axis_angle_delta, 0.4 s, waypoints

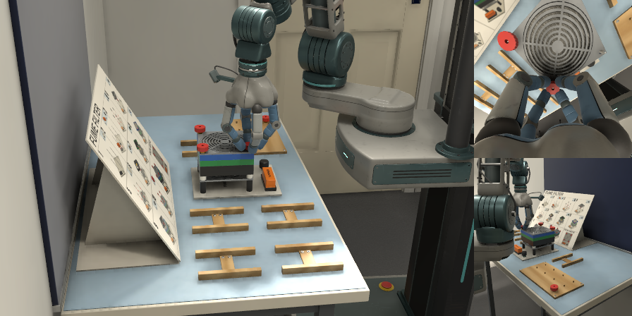R 417 176 128, 0 0 -100, -99 -13 0, 19, tips 0 -19 157, 19 0 158, 0 19 157, -19 0 157. Base. Camera 564 1417 696, -8 -90 -44, -100 9 1

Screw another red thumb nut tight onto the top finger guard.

position: 0.0 0.0 0.1; rotation: 0.00 0.00 -1.00 56.3; gripper: 0.5; thumb: 0.0 0.8 -0.3; index: -1.4 0.0 -0.6; middle: 0.0 -1.3 -0.6; ring: 1.4 0.0 -0.7
base: 0.0 0.0 0.0
